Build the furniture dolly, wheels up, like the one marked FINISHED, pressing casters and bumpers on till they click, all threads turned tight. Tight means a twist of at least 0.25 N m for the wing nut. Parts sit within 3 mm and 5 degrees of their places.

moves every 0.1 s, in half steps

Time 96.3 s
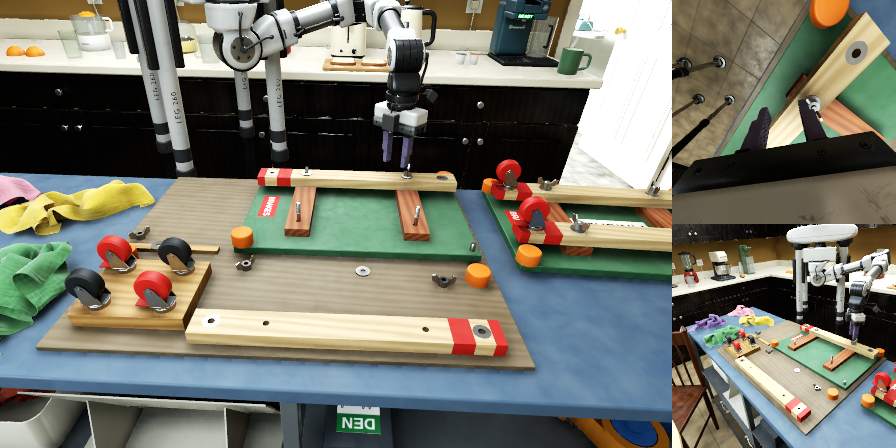C533 R537593464500600499573500431040e522516552

R529500486500474500500
R520502475500472498500
R513502470500472498500
R495500459500472500500
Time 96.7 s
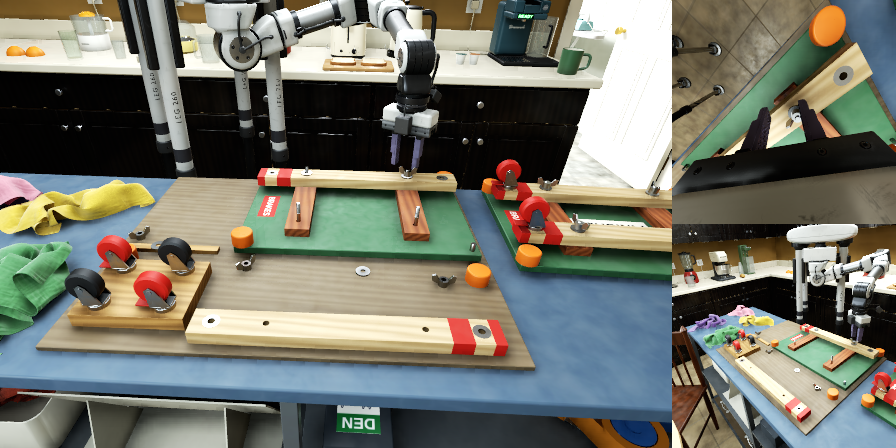C533 R542594461500600500585500447039e524515547

R480500450498474500500
R473500455498474498500
R472500471498476500500
R484500489500484500500
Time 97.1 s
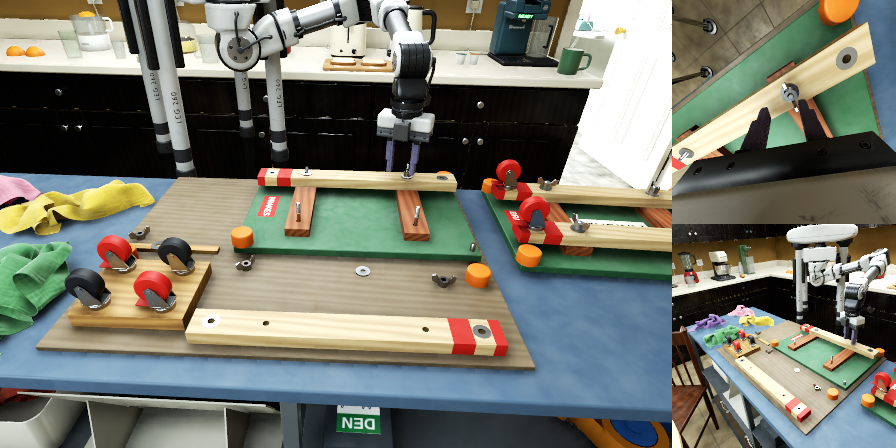C533 R537594452500600500594500465040e525514540

hold
R498500500
hold
hold
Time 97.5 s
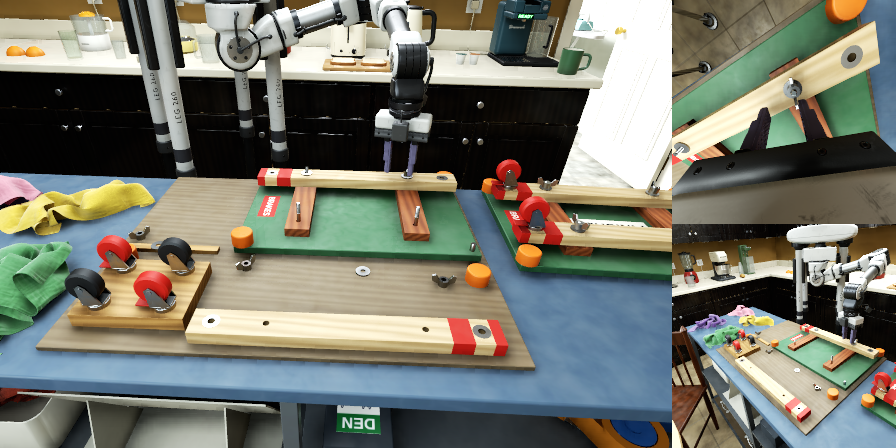C533 R537594452500600500595500467040e525514540

R502500502500506500500
R507500505500516500500
R515500509500528500500
R522500512500538500500e504520515
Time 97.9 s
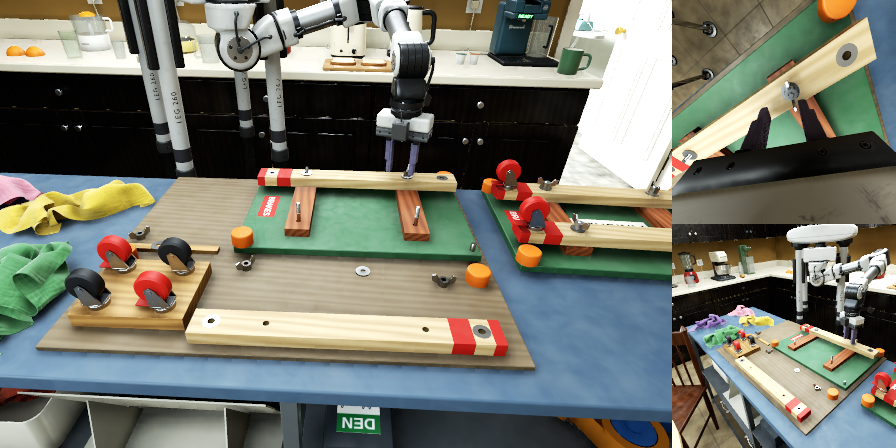C533 R538594453501600500590499457040e525514541

R524504512500540500500e504522515
R520508511500534500500
R513514508500522500500
R506516503500510500460
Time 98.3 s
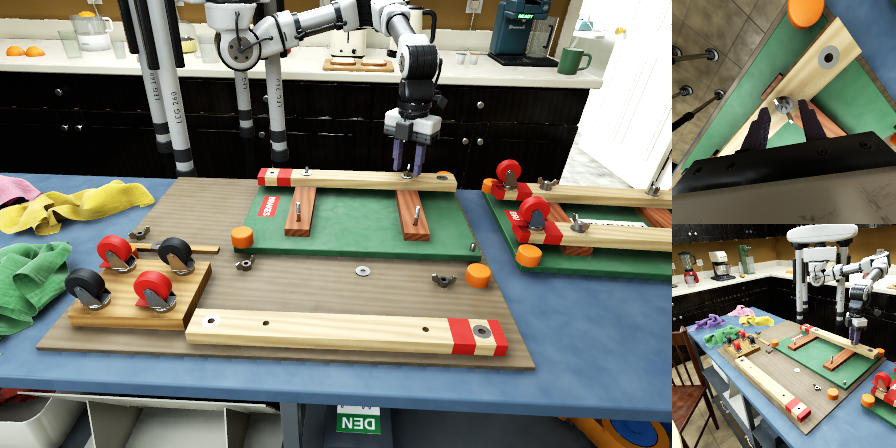C533 R542595455500600499577499437040e526518543

R502512500
hold
hold
hold
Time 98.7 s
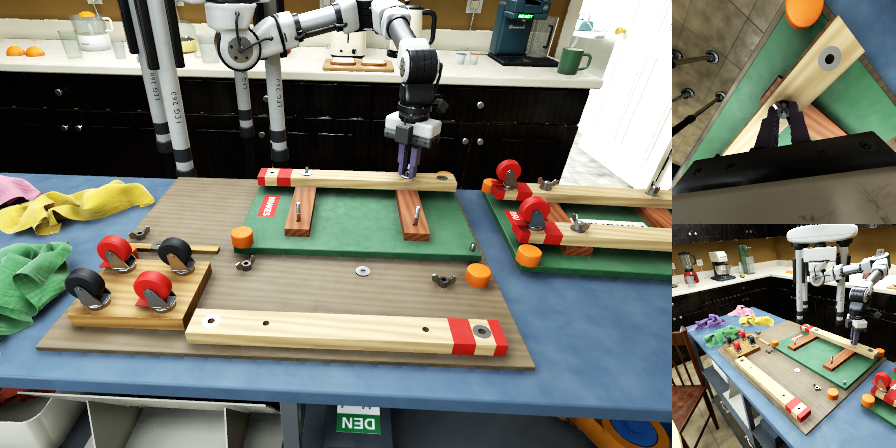C533 R542597455500600500577499436015e526519543

hold
R500500500500502500500
R500500500500510500500
R500500500500524500500
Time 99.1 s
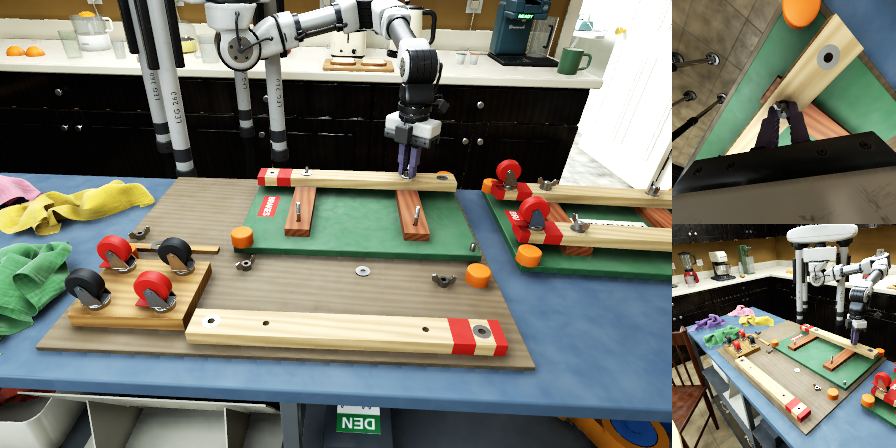C533 R542597455500600499573499432015e526519543

R500500500500548500500
R500500500500572500500
R500500500502586500500
R500500500502590500500
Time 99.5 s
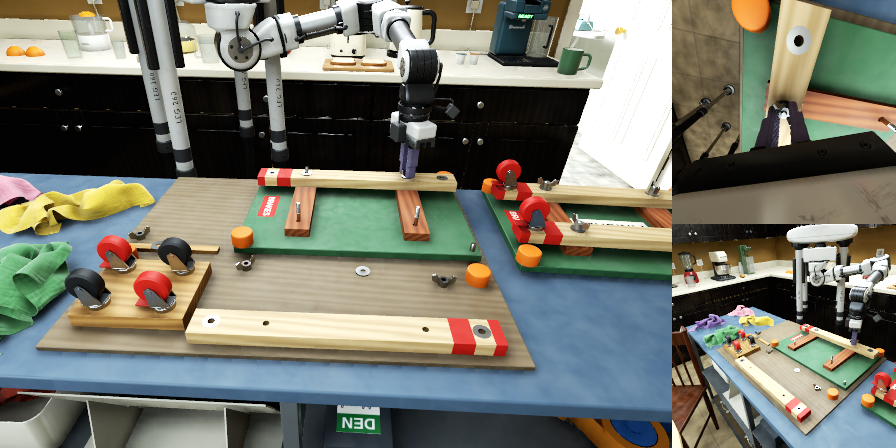C533 R542597455500600500529500404015e526521544

R500498500500590500500
R500498498500592502500
R500498498502592502500
R500498498500592500500
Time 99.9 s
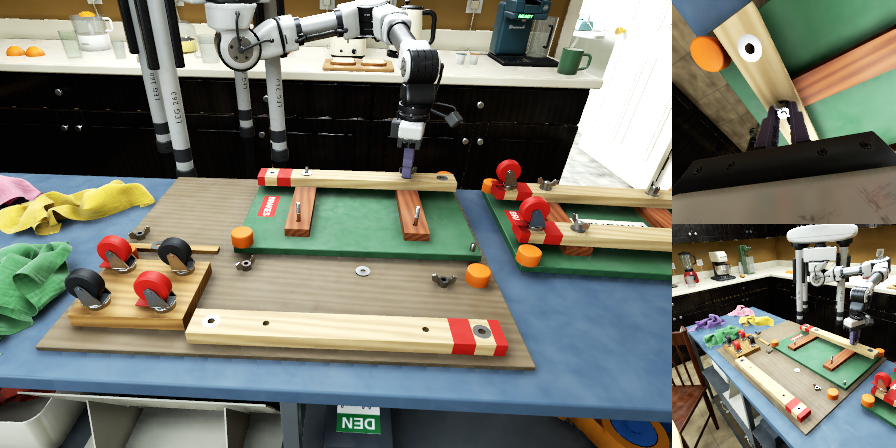C533 R542597456499600500463500407015e527524544

R500498498500592500500
R500498498500592500500e504520503
R500498498500590500500
R500498498500582500500
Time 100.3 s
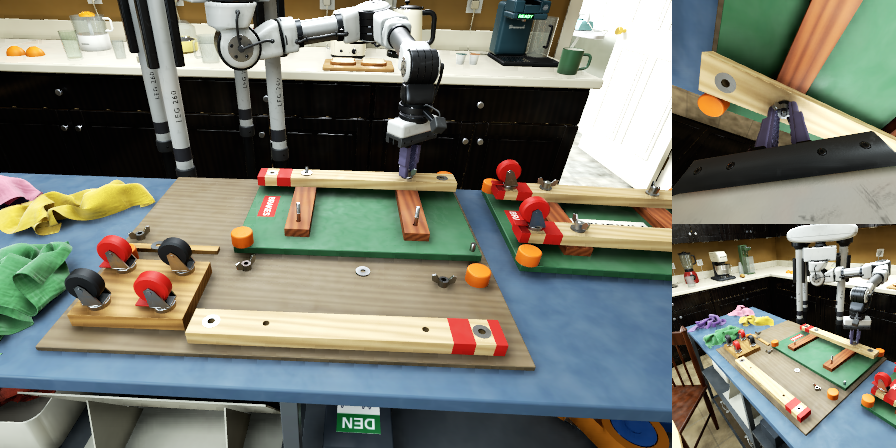C533 R542597456500600500415500448015e527527545

R500498498500560500500
R500498500500538500500
R500498500500520500500
R500498500500510500500
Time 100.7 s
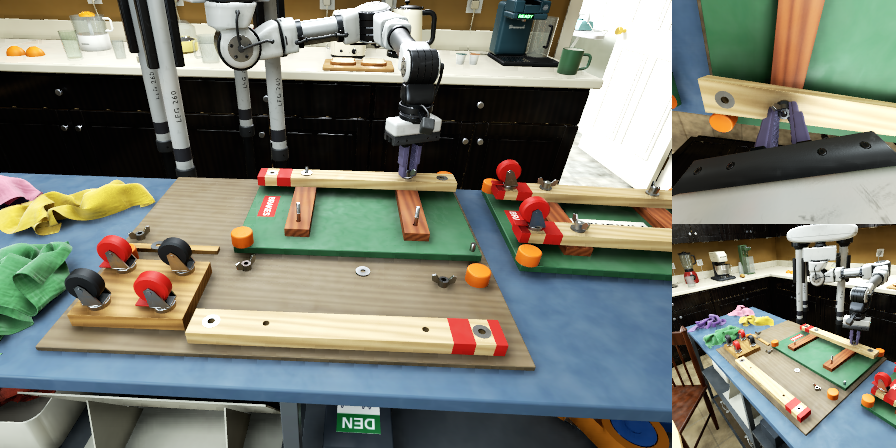C533 R542597455500600500405500468015e527528545

hold
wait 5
R500496500500504500520
hold
hold
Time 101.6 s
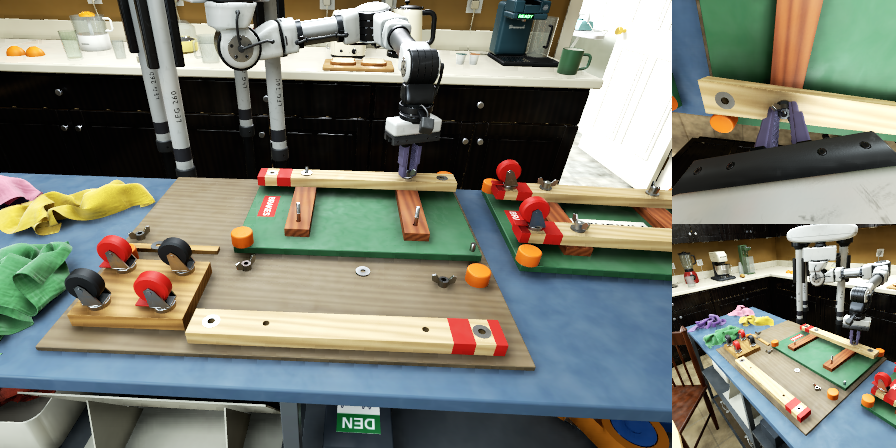C533 R542597455500600500405500469015e527528545

hold
R500498500
hold
hold
hold
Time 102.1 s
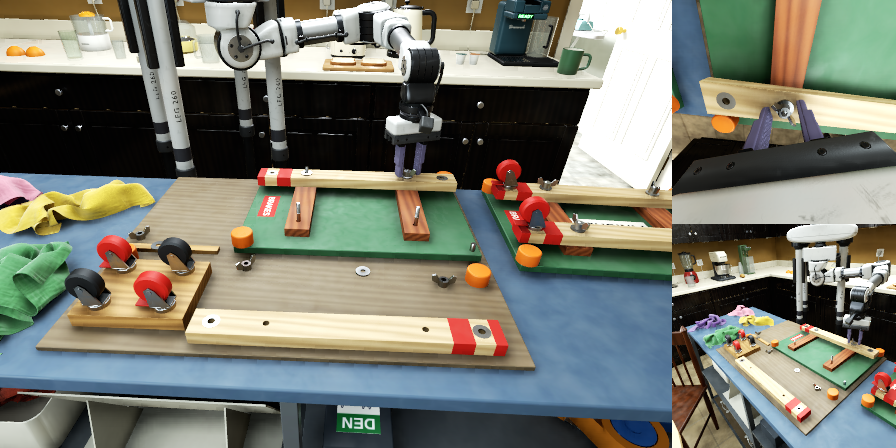C533 R543596455500600500404500470035e527528545

hold
hold
R500502500
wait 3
R500486500
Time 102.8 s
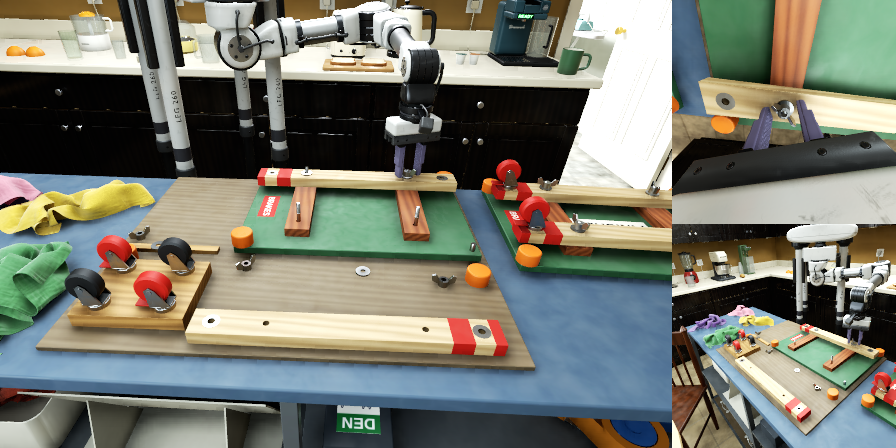C533 R543597455500600500404500470035e527528545

R498470500
R488450498
R473442493500504500500
R444456483500508500500
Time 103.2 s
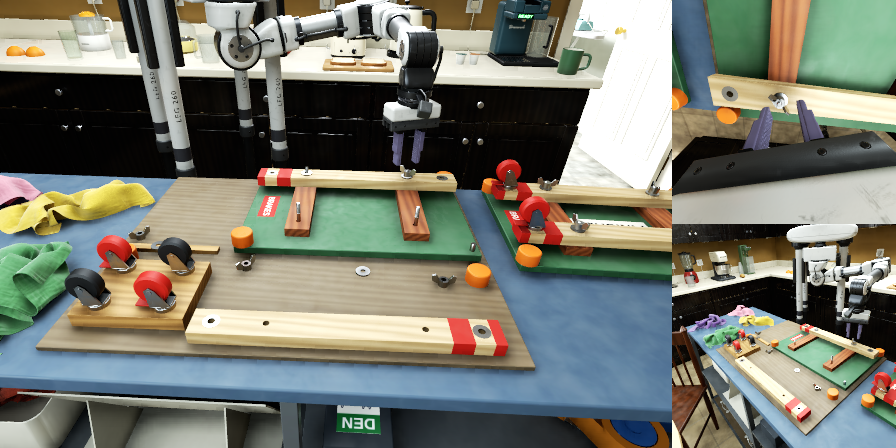C533 R540587455500600500404500471035e527523545

R417482472500512500500
R402496468500514500500
R394500466500514500500
R392500468500516502500
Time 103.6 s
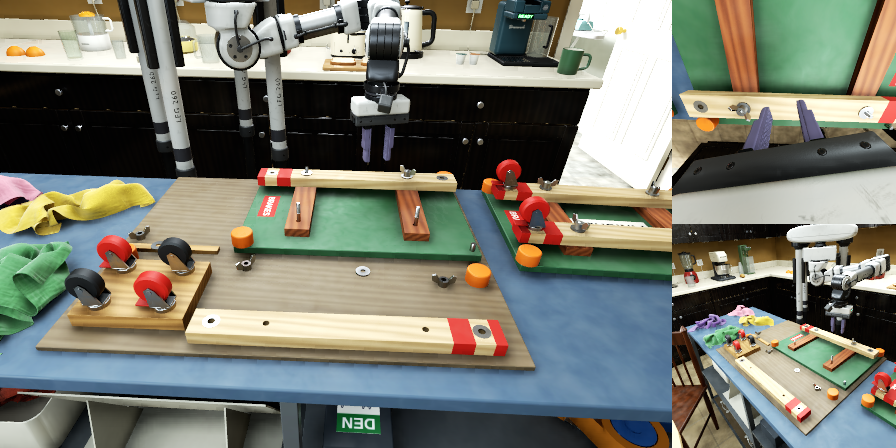C533 R520585449500600500402500481035e527520539

R392500468500516502500
R392500468500516500500
R392502466500516500500
R392502466500516502500
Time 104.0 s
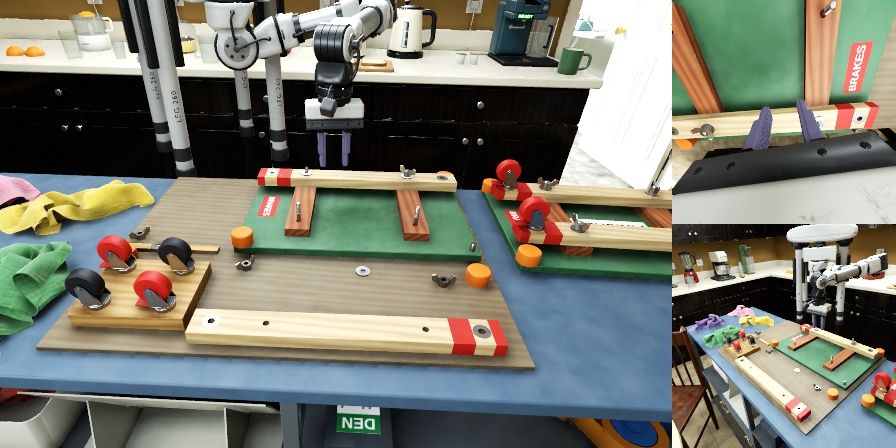C533 R497585442500600500400500492035e528518527

R392500466500516502500
R392500468500516500500
R392500468500516500500
R392500468500516500500
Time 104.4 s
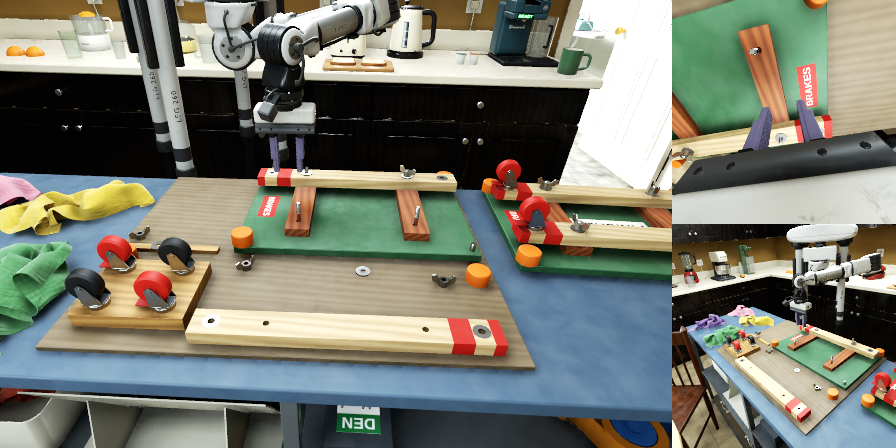C533 R474585435500600500400500504035e526516509

R394500466500516502500e475502405
R394502466500516502500e468506401
R392502466500516502500
R392500466500516500500
